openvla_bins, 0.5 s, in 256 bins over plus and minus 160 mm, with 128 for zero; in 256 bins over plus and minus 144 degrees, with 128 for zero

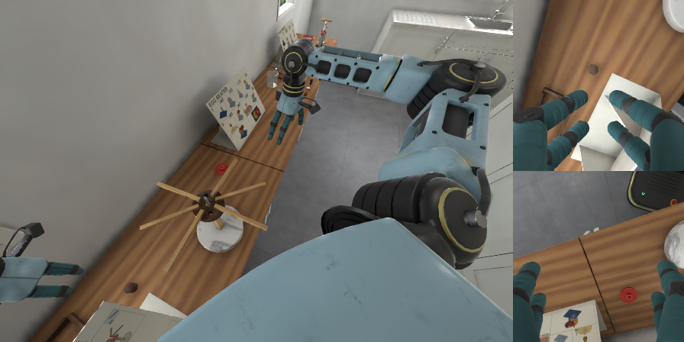R 104 -148 598, 0 59 81, -65 61 -45, 112, tips 18 -66 131, 19 67 131, -19 66 131, -19 -66 131. L -426 242 375, 1 57 82, 100 -1 0, 20, tips 19 18 131, 19 -18 131, -19 -18 131, -19 18 131. Base. Camera 739, 0 -58 -81

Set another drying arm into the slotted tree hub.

128 128 128 128 128 128 255 128 128 128 128 128 128 128 128 128 128 128 128 64 214 118 128 117 112 46 128 128 128 128 128 128 128 128 128 128 128 128 128 128 128
